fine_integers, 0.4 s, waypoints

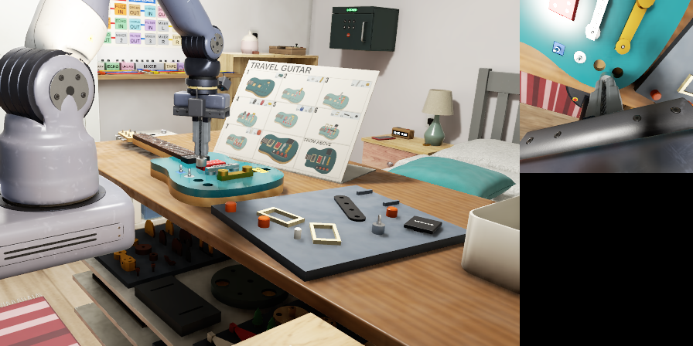R 406 92 112, 0 -1 -100, 63 -78 1, 4. Base. Camera -177 -809 354, 62 74 -26, 78 -63 4
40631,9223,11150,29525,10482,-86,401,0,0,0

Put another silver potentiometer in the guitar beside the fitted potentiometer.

40906,10765,9951,29593,10485,-39,3,-2,16,-1
